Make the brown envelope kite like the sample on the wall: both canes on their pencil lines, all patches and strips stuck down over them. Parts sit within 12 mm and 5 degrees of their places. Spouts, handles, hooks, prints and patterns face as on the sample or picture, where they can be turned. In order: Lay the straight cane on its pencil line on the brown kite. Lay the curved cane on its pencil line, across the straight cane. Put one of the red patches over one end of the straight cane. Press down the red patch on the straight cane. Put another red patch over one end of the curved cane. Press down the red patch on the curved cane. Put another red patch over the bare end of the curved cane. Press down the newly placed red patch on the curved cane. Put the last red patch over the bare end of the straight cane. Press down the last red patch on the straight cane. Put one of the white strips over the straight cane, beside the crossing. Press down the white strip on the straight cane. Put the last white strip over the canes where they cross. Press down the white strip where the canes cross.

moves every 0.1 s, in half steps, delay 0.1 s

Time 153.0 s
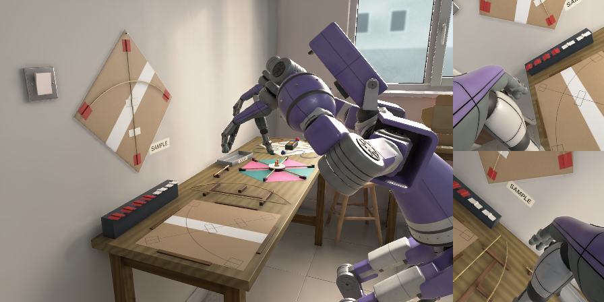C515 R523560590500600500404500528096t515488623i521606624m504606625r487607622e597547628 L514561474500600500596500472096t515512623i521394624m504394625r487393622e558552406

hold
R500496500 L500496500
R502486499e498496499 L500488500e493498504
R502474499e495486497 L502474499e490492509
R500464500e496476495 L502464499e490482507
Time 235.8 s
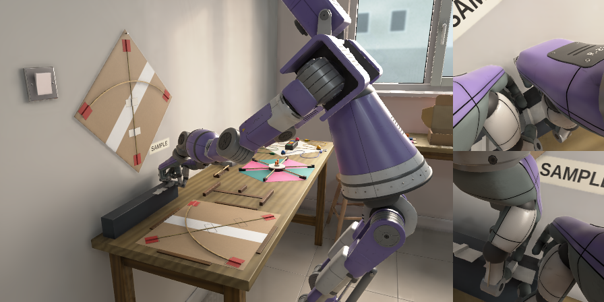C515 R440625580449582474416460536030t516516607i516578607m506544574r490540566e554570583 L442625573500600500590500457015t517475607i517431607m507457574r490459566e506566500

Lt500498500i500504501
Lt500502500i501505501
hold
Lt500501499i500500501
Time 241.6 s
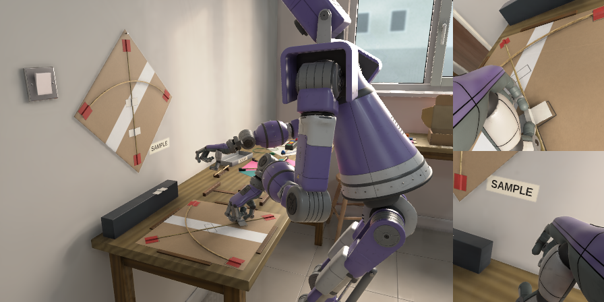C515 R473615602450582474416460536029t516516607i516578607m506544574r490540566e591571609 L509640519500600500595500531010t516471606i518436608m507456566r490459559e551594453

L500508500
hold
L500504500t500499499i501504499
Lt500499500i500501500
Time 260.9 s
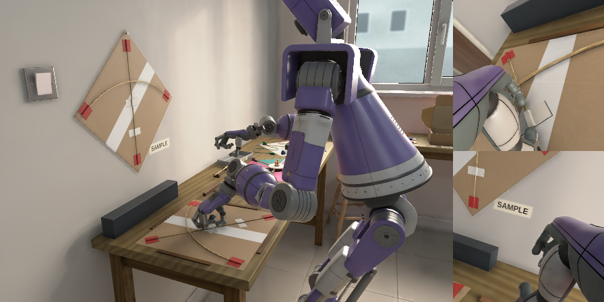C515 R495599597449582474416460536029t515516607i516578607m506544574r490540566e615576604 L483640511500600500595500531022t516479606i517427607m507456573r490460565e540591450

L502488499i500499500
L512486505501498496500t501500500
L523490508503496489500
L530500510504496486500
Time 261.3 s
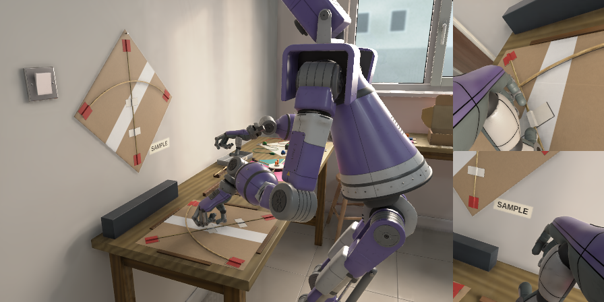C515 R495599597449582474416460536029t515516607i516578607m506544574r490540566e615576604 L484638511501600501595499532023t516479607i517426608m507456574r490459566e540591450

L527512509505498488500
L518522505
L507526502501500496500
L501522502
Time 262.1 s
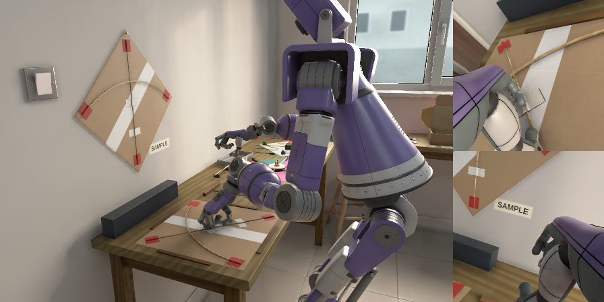C515 R495599597449582474416460536029t515516607i516578607m506544574r490540566e615576604 L489641512508600504594492534022t517479607i517429604m507456574r490459566e543592451

L507504502e493498498
L505496503i499498505
L504492501i499498505
L506492490i499498505
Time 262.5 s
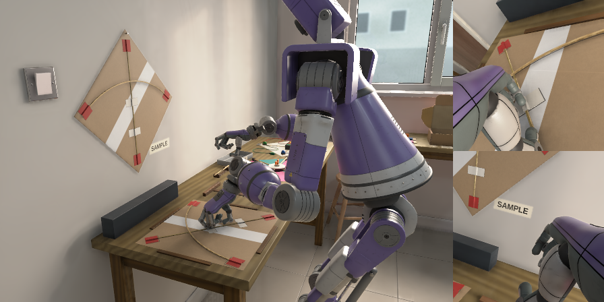C515 R495600597450582474416460536029t515516607i516578607m506544574r490540566e615576604 L490640513509600503594491534023t517479607i517427607m507456574r490459566e542592451

L507494481
L508500477
L507508479i500499499
L505514488i501501497
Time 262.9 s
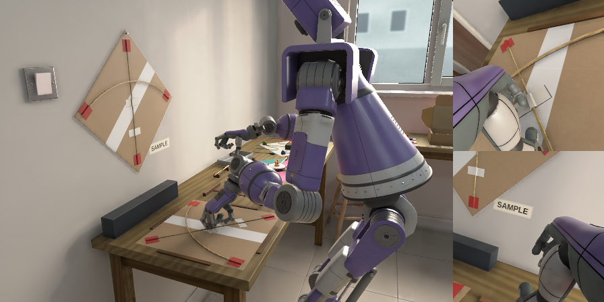C515 R495599597449582474416460536029t515516607i516578607m506544574r490540566e615576604 L491639510510599503594490533023t517479607i516425611m507456574r490459566e543591448

R501500502 L501520496
L501520498i500501498
L502518501
L504516501499500498500
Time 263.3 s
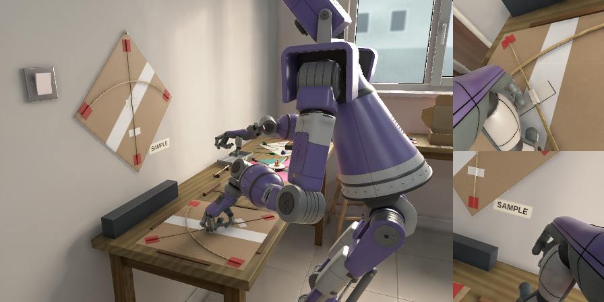C515 R495599597449582474416460536029t515516607i516578607m506544574r490540566e615576604 L491641508509600504594490534023t517479607i517427606m507456574r490459566e544591446

L504512501i500499502
L504504501
L504494501
L504484501i500499503
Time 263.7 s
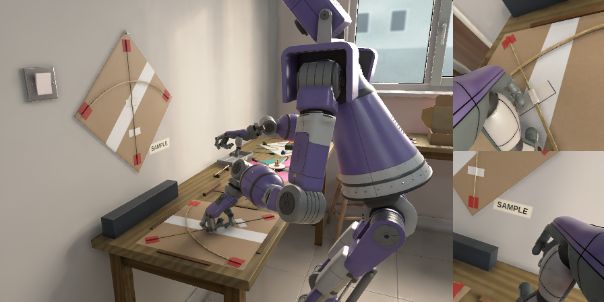C515 R495599597450582474416460536029t515516607i516578607m506544574r490540566e615576604 L491642508508600504594491534022t517479607i517427606m507456574r490459566e544591446

L501480504i499500502
L494484514i499500500
L489494528
L487502541i500500499
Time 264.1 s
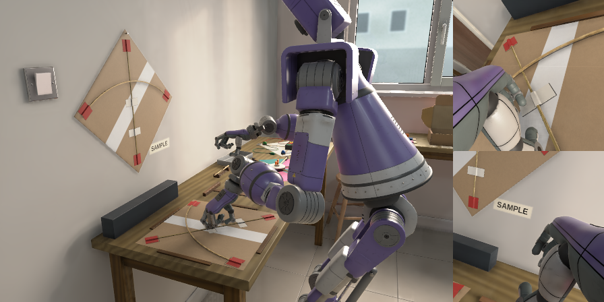C515 R495599597449582474416460536029t515516607i516578607m506544574r490540566e615576604 L492639508509599503594490534023t517479607i516426609m507456574r490459566e544591447

L484508546e478506541
L488516532
L494522514
L499520502
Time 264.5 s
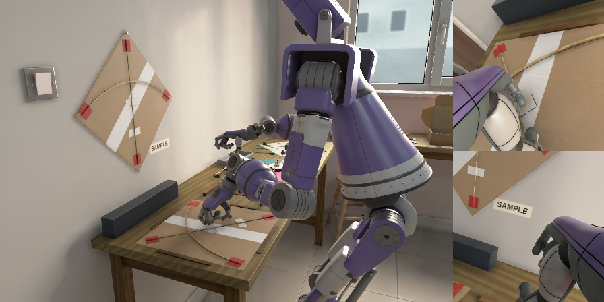C515 R495599597450582474416460536029t515516607i516578607m506544574r490540566e615576604 L488640517510599503594490534023t517479607i516426608m507456574r490459566e540593455

L500516500
L502516499
hold
hold
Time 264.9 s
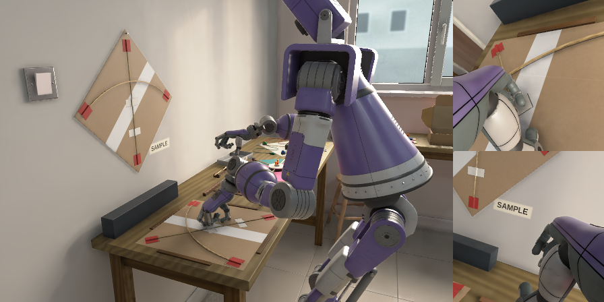C515 R495599597449582474416460536029t515516607i516578607m506544574r490540566e615576604 L488642517508600503594491534022t517479607i517428605m507456574r490459566e540593456

hold
L504504501i499498504
L504494501t499503500i498493505
L501476496t498509505i497486509
L498458486499504498500t498513512i498478515
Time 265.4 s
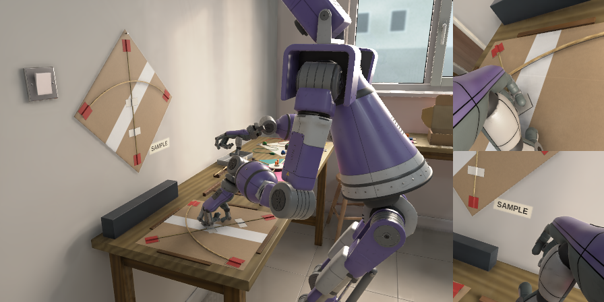C515 R495599597450582474416460536029t515516607i516578607m506544574r490540566e615576604 L488641518509600503594491534023t517480607i516427607m507456574r490459566e541593456

L495440468501508502500t499513515i499485514
L491432446499512502500t500508511i501496508
L486428421499518504500i501504502e483468411
L483426403498524507500e482450385
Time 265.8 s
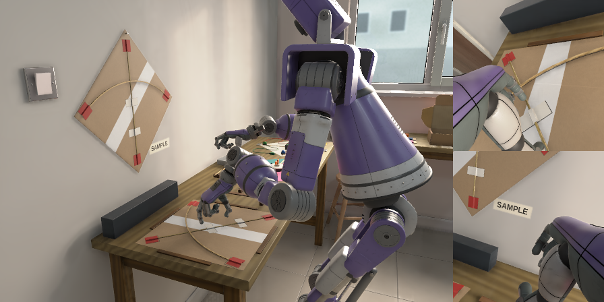C515 R495599597449582474416460536029t515516607i516578607m506544574r490540566e615576604 L487630511508600503595491529048t515495621i514406624m507456574r490459566e539591449

L482428393498526507500t500501501i500502500
L481428389498526507500
L484434399500524506500t500501500
L486444414499520504500
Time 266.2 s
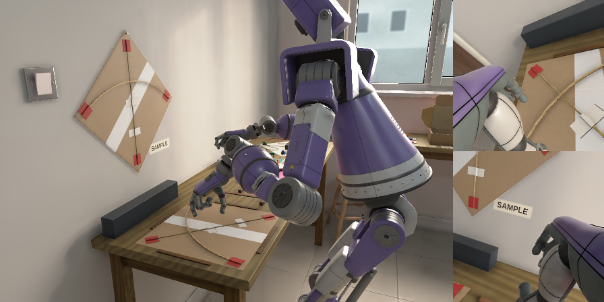C515 R495599597449582474416460536029t515516607i516578607m506544574r490540566e615576604 L483615490503600501599497512047t515496624i515411624m507456574r490459566e537578424

L489458439499514504500
L491474461499510502500
L497488480
hold
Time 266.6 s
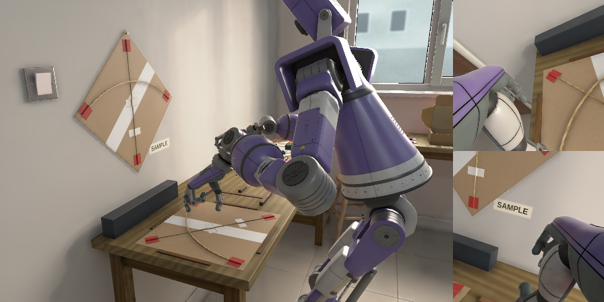C515 R495599597449582474416460536029t515516607i516578607m506544574r490540566e615576604 L480605476500600501600500500047t515496623i515411624m507456574r490459566e538562407

hold
hold
hold
hold
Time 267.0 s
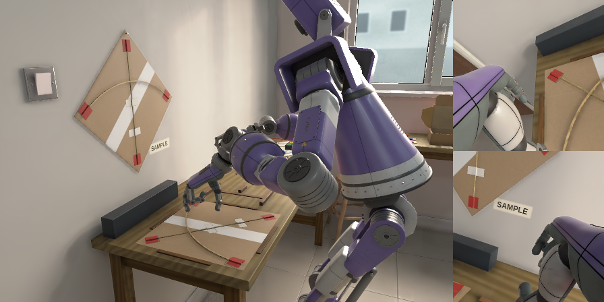C515 R495599597449582474416460536029t515516607i516578607m506544574r490540566e615576604 L480605475500600500600500500047t515496623i515411624m507456574r490459566e538561407

hold
hold
hold
hold
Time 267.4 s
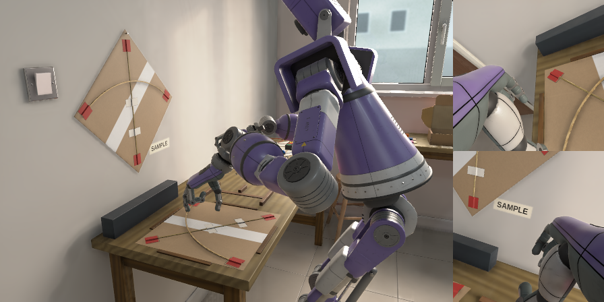C515 R495599597449582474416460536029t515516607i516578607m506544574r490540566e615576604 L480605475500600500600500500047t515496623i515411624m507456574r490459566e538561407

done
